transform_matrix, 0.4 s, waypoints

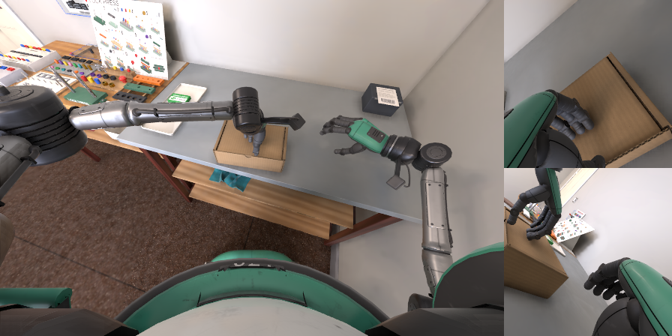R 470 -251 903, 47 41 -78, 47 63 61, 66, tips 15 6 124, 21 87 126, 4 88 125, -12 88 122, -28 90 109. L 459 -17 890, -11 2 -99, -98 16 11, 36, tips 16 -24 124, 21 -74 124, 4 -76 125, -12 -75 122, -28 -78 110. Base. Head 0 52. Camera 117 0 1306, 53 0 -85, 0 -100 0
right matrix: -0.748 0.474 0.465 0.470 0.657 0.631 0.413 -0.251 -0.098 0.614 -0.783 0.903; gripper: 0.066; thumb: 0.015 0.006 0.124; index: 0.021 0.087 0.126; middle: 0.004 0.088 0.125; ring: -0.012 0.088 0.122; little: -0.028 0.090 0.109
left matrix: -0.166 -0.980 -0.107 0.459 -0.986 0.164 0.024 -0.017 -0.006 0.109 -0.994 0.890; gripper: 0.036; thumb: 0.016 -0.024 0.124; index: 0.021 -0.074 0.124; middle: 0.004 -0.076 0.125; ring: -0.012 -0.075 0.122; little: -0.028 -0.078 0.110
base: 0.000 0.000 0.000
head: -0.001 0.907

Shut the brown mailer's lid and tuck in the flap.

right matrix: -0.687 0.514 0.513 0.479 0.718 0.588 0.373 -0.266 -0.110 0.625 -0.773 0.904; gripper: 0.067; middle: 0.004 0.087 0.126; little: -0.027 0.090 0.109
left matrix: -0.164 -0.979 -0.120 0.460 -0.986 0.162 0.026 -0.017 -0.006 0.123 -0.992 0.890; gripper: 0.048; thumb: 0.015 -0.016 0.124; index: 0.021 -0.079 0.126; middle: 0.004 -0.079 0.126; ring: -0.012 -0.078 0.122; little: -0.028 -0.080 0.110
head: -0.003 0.905
